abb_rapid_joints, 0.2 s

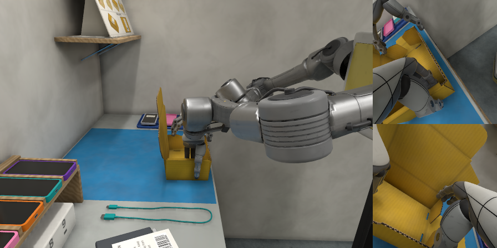R joints 33 53 -53 127 13 -80 73, 603 -214 918, 17 0 -99, 99 -2 17, 104, tips 8 -19 128, 25 121 130, 6 122 130, -12 122 127. L joints 74 33 -82 99 81 -56 -8, 588 -23 875, 0 25 -97, -3 97 25, 14, tips 16 -35 134, 25 -65 135, 7 -65 135, -12 -62 132. Torso joints 745. Base. Camera 632 732 1316, -1 -94 -34, -100 0 3
T_ROB_R: MoveAbsJ [33.4,52.7,-53.2,126.5,13.1,-79.9,73.4], vmax, fine, tool0;
T_ROB_R: g_MoveTo 103.7;
T_ROB_R: Set_thumb [7.9,-18.6,127.8];
T_ROB_R: Set_index [24.8,121.2,129.8];
T_ROB_R: Set_middle [6.4,122.1,130.0];
T_ROB_R: Set_ring [-11.7,122.1,126.9];
T_ROB_L: MoveAbsJ [74.2,33.2,-82.2,99.2,80.9,-55.8,-8.3], vmax, fine, tool0;
T_ROB_L: g_MoveTo 13.9;
T_ROB_L: Set_thumb [15.9,-34.5,134.2];
T_ROB_L: Set_index [24.6,-64.6,135.1];
T_ROB_L: Set_middle [6.6,-64.7,135.3];
T_ROB_L: Set_ring [-11.5,-62.1,131.7];
Set_torso [745.2];
Set_base [0.0,0.0,0.0];

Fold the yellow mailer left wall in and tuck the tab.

T_ROB_R: MoveAbsJ [33.5,52.6,-53.2,126.2,13.8,-79.7,73.2], vmax, fine, tool0;
T_ROB_R: Set_index [24.6,121.5,130.1];
T_ROB_R: Set_middle [6.7,121.2,130.7];
T_ROB_R: Set_ring [-11.6,122.2,126.8];
T_ROB_L: MoveAbsJ [74.2,33.2,-82.2,99.0,81.0,-55.9,-8.4], vmax, fine, tool0;
T_ROB_L: g_MoveTo 9.6;
T_ROB_L: Set_thumb [15.9,-38.5,134.1];
T_ROB_L: Set_index [24.5,-63.5,135.1];
T_ROB_L: Set_middle [6.5,-64.6,134.8];
T_ROB_L: Set_ring [-11.5,-60.9,131.3];
